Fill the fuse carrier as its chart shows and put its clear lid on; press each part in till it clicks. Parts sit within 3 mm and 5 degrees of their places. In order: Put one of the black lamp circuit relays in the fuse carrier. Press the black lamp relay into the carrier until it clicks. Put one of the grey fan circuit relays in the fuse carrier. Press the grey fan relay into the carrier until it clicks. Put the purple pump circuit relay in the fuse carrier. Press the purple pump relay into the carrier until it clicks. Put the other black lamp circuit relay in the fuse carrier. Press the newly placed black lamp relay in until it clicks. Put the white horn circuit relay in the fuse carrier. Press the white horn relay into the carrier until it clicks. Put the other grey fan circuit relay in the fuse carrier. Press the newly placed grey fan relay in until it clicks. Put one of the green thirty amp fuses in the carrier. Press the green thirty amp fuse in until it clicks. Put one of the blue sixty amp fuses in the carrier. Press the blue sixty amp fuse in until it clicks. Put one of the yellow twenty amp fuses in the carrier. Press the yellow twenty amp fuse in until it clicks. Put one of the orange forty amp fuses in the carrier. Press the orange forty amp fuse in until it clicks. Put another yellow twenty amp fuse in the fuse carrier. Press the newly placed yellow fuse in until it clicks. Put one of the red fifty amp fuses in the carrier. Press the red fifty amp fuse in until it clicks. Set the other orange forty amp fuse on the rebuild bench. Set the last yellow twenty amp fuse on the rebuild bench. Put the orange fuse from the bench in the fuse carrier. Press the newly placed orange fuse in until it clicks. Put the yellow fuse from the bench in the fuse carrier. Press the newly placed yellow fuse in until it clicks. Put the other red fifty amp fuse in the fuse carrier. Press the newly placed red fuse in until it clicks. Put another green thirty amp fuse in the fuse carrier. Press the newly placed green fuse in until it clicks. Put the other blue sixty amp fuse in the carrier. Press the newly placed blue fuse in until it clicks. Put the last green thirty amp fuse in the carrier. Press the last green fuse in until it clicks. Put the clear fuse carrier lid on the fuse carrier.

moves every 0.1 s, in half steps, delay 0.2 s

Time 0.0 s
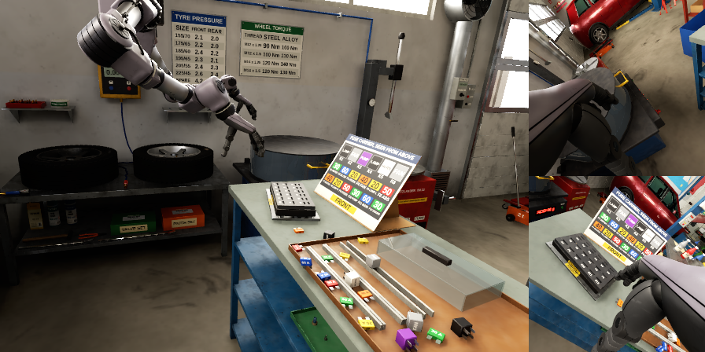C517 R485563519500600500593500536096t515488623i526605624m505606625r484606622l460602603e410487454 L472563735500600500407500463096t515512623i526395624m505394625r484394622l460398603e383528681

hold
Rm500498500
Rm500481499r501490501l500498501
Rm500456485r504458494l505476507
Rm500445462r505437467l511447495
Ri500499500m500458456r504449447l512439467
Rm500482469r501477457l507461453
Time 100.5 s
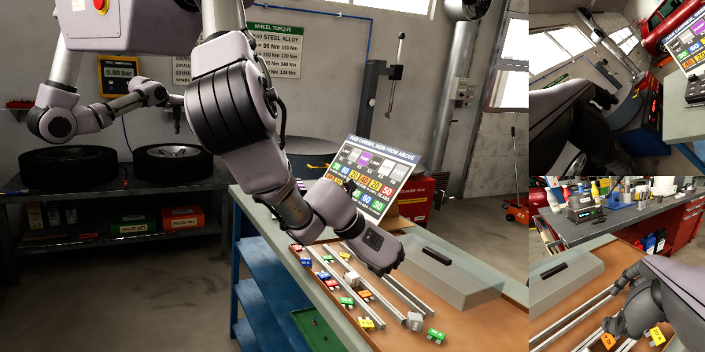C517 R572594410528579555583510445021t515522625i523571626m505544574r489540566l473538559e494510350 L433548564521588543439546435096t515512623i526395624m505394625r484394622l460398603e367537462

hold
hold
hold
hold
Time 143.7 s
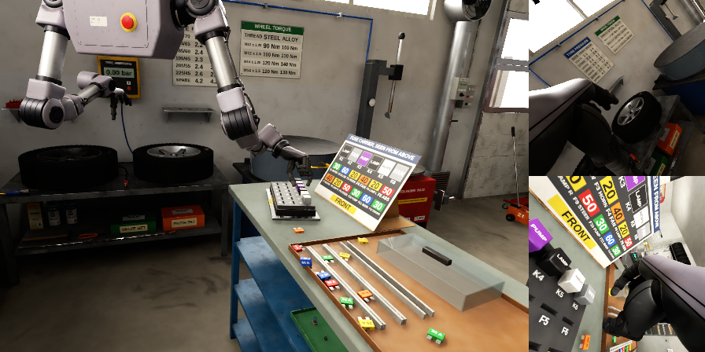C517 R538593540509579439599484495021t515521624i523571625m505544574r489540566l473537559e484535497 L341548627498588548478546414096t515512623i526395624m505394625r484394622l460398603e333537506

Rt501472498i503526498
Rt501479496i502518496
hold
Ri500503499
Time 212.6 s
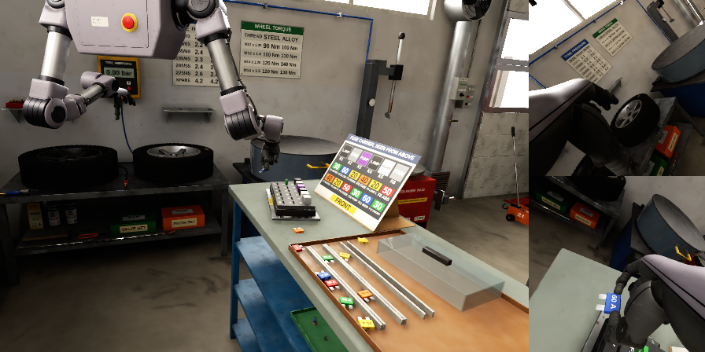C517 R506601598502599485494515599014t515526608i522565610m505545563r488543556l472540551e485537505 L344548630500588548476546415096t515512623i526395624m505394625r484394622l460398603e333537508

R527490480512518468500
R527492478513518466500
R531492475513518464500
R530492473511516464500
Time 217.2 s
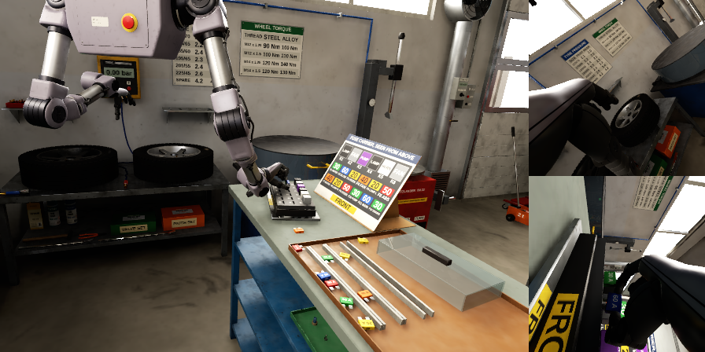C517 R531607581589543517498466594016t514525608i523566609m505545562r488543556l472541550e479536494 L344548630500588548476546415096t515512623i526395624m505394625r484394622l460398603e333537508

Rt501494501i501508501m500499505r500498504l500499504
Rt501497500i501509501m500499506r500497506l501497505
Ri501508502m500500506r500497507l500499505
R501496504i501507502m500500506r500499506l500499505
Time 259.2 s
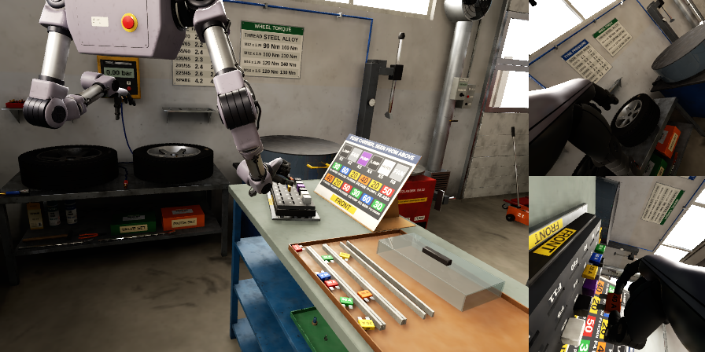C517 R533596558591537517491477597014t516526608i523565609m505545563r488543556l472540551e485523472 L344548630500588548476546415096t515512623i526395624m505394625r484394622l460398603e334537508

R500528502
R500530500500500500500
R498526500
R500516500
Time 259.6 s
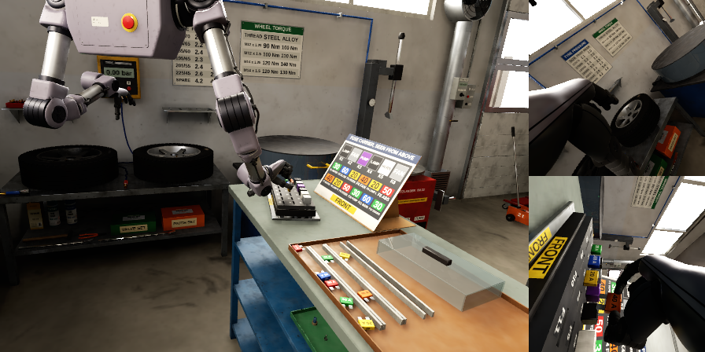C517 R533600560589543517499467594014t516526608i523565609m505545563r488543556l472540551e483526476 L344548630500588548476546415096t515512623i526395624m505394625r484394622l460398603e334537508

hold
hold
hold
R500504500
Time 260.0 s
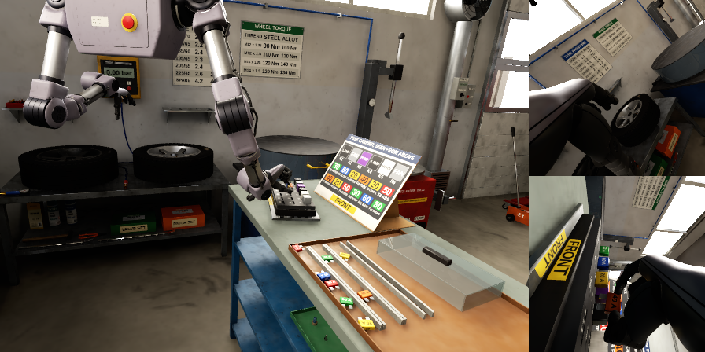C517 R533604560589543517498467594014t516526608i523565609m505545563r488543556l472540551e482528478 L344548630500588548476546415096t515512623i526395624m505394625r484394622l460398603e334537508

R500510500
R500512500
R500512500
R500512500
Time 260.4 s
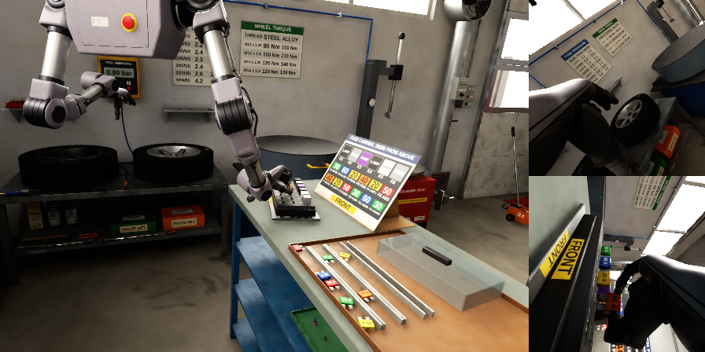C517 R533605560589543517498467594014t516526608i523565609m505545563r488543556l472540551e482528479 L344548630500588548476546415096t515512623i526395624m505394625r484394622l460398603e333537508

R500512498
R498514498
R497514496t503511497i499488495
R498508498t504513496i499487494
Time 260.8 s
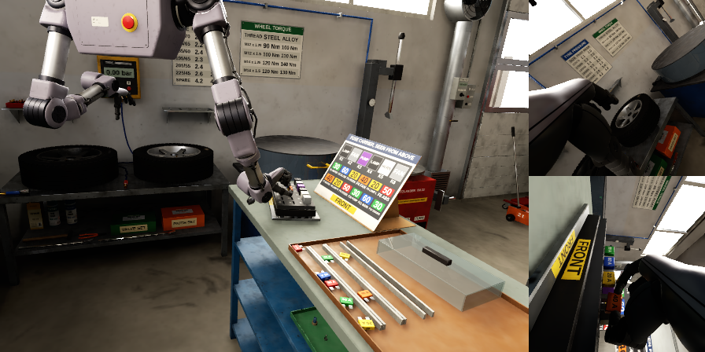C517 R533607560589543517498467594014t515526608i523565609m505545563r488543556l472540551e482529480 L344548630500588548476546415096t515512623i526395624m505394625r484394622l460398603e333537508

R500504498t504515495i499485493
Rt504517494i499483492
R500504500t504519492i498482490
Rt504520492i498481490
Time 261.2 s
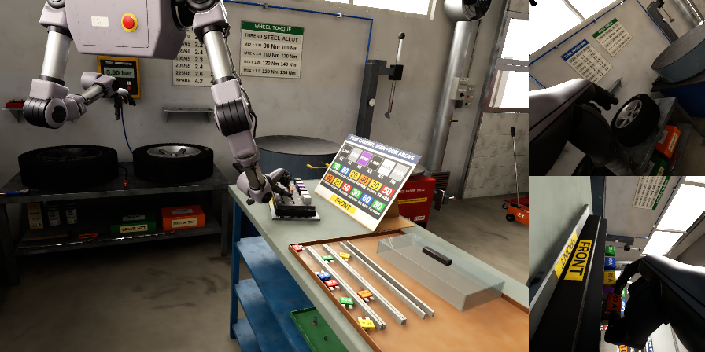C517 R533607560589543517498466594014t515526608i523565609m505545563r488543556l472540551e482529481 L344548630500588548476546415096t515512623i526395624m505394625r484394622l460398603e334537508

Ri498481489
Rt503515494i499485492
Rt501505498i499495498
Rt500499500i500501500
hold
Rt500499500i500501500
Rt500499500i500501500
Rt500496500i500503500
Rt500493501i500508500m500499503r500499503l500499502
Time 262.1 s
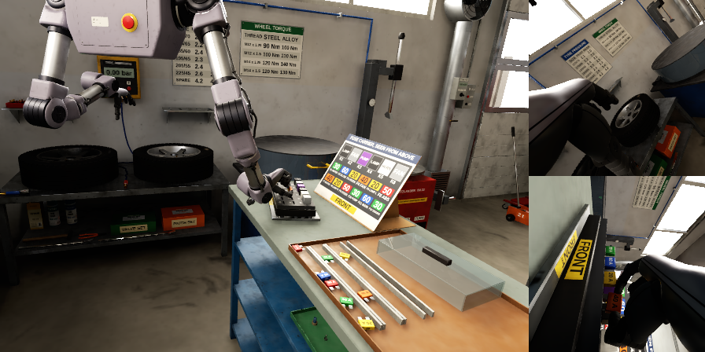C517 R533607560589543517498466594016t515525608i523566609m505545563r488543556l472540551e482529481 L344548630500588548476546415096t515512623i526395624m505394625r484394622l460398603e333537508

Rt501494500i501509501m500498507r500498506l500499504
Rt501498500i501509501m500498507r500497507l500499504
R500500502i501507502m500499507r500499506l500499505
R501490504t500502500i501506502m500500505r500500504
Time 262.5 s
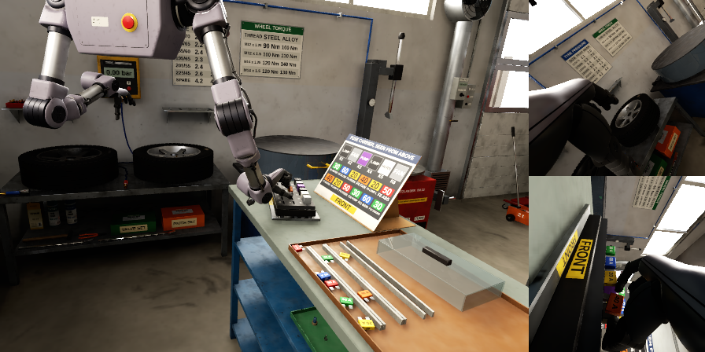C517 R533608559588543517498466594024t515518608i523570608m505543568r489541560l472539554e482529481 L344548630500588548476546415096t515512623i526395624m505394625r484394622l460398603e333537508

R501480504l500499503
R500476502i500501501l500499502
R501480496i500497500r500500501
R504488483i500496499
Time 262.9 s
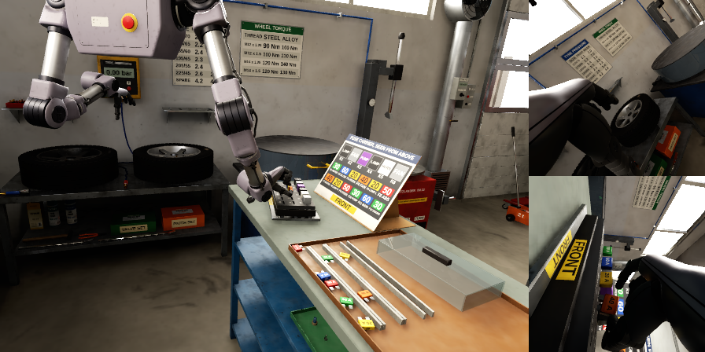C517 R533605560588543517498467594026t516520608i524577610m505543574r489540565l473538558e482529479 L344548630500588548476546415096t515512623i526395624m505394625r484394622l460398603e333537509

R508496469
R507502467
R504506475
R501508490
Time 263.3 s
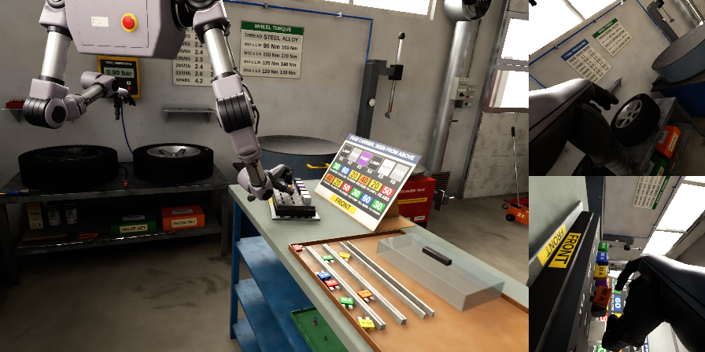C517 R534603556589543517498467594023t516520608i523573609m505543574r489540566l473538559e483526476 L344548630500588548476546415096t515512623i526395624m505394625r484394622l460398603e333537509

R499512496
R498514500
R498516500
R496518499i500499501
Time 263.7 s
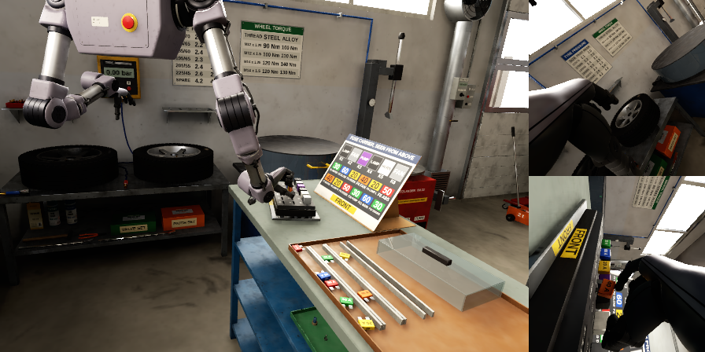C517 R534605553589543517498467594023t516520608i523573609m505543574r489540566l473538559e483526475 L344548630500588548476546415096t515512623i526395624m505394625r484394622l460398603e333537509

R494520499
R494520499
R494520501i500498500
R495516495i500496500
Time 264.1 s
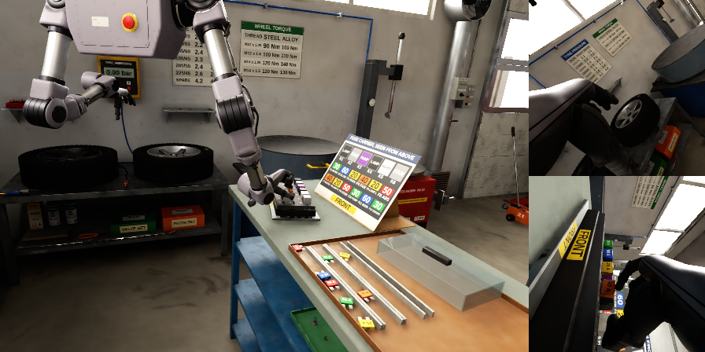C517 R534607554589543518498465594024t516521608i523575610m505543574r489540566l473538559e483527477 L344548630500588548476546415096t515512623i526395624m505394625r484394622l460398603e334537508

R496516488i500496500
R494516489
R495516493i500494500
hold
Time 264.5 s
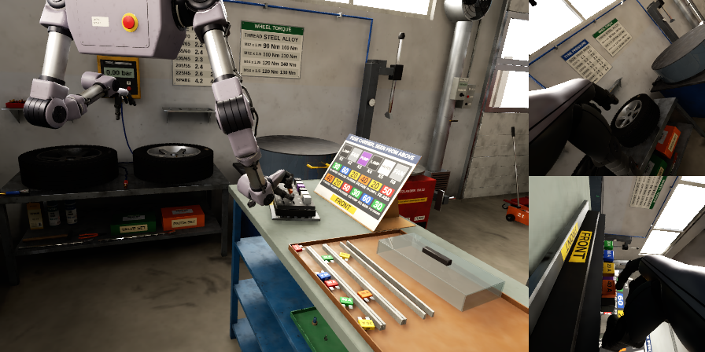C517 R534607554589542518498464593025t516520608i524576610m505543574r489540566l473538559e482528478 L344548630500588548476546415096t515512623i526395624m505394625r484394622l460398603e334537508

Ri499493500
hold
Ri499493499
R497512492t500498500i500494499
R499494492
R503474492t500499500
R505452495
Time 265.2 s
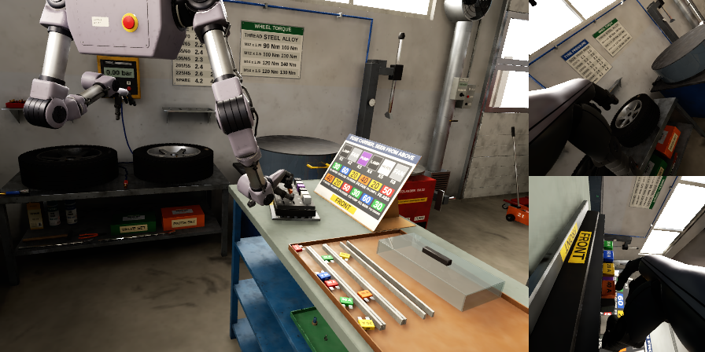C517 R534607555589543518498464593025t516520608i523574610m505543574r489540566l473538559e482528478 L344548630500588548476546415096t515512623i526395624m505394625r484394622l460398603e333537508

R506442497500502500500i500503500
R505452481509512507500i500505500
R512464460518522516500
R522472442527534522500
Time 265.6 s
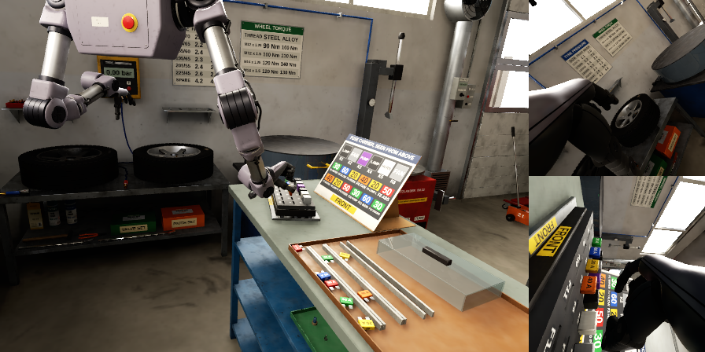C517 R535598553588544516500466594023t516519608i523571609m505543574r489540566l473538559e485523472 L344548630500588548476546415096t515512623i526395624m505394625r484394622l460398603e333537509

R528474431534542525500
R533482424536548527500
R539492418537552531500
R542504415535554531500
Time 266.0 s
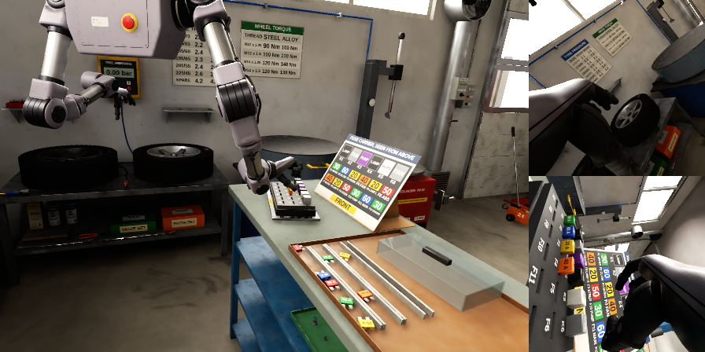C517 R539592540582556505529451582025t516519608i523574609m505543574r489540566l473538559e485517465 L344548630500588548476546415096t515512623i526395624m505394625r484394622l460398603e333537509

R542514413533554532500
R542522411533556532500
R541526409533556530500
R543530409533558530500
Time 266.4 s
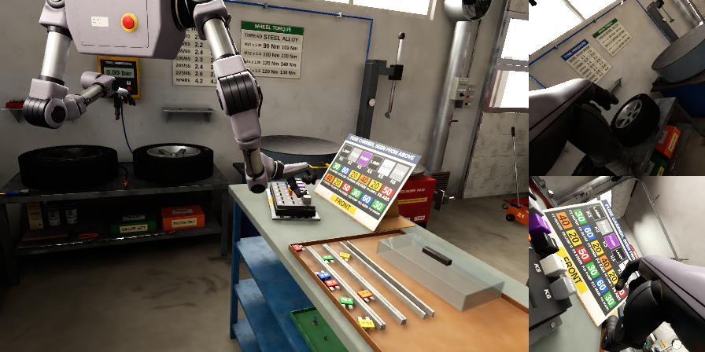C517 R547594523566574493566445551025t516519608i523574609m505543574r489540566l473538559e486513461 L344548630500588548476546415096t515512623i526395624m505394625r484394622l460398603e333537509

R541532407532558528500
R539530409530560526500
R537530408530560526500
R535530410530560524500
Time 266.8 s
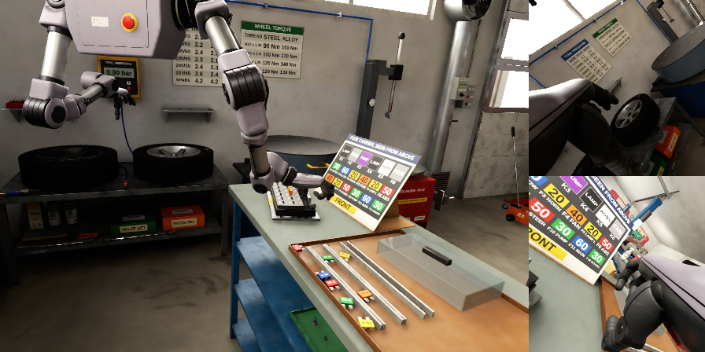C517 R555601504546588490589455507025t516519608i523574609m505543574r489540566l473538559e490508459 L344548630500588548476546415096t515512623i526395624m505394625r484394622l460398603e333537509

R533532408529564522500
R529532411527564520500
R528532413529564520500
R524532418527562516500
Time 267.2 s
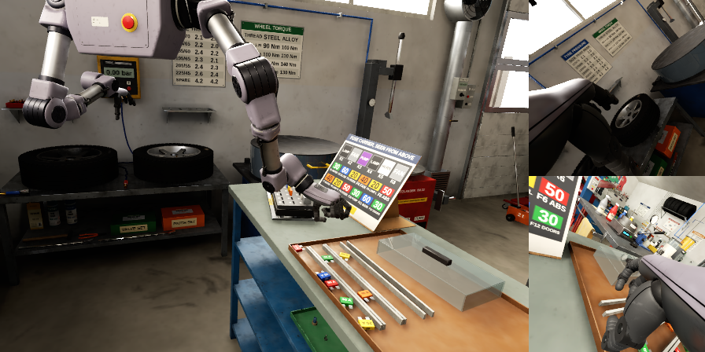C517 R561608486526596495588474461025t516519608i523574609m505543574r489540566l473538559e496504459 L344548630500588548476546415096t515512623i526395624m505394625r484394622l460398603e333537508

R520530426526558512500
R513528439524550511500
R513522452519540507500
R508512473510522503500
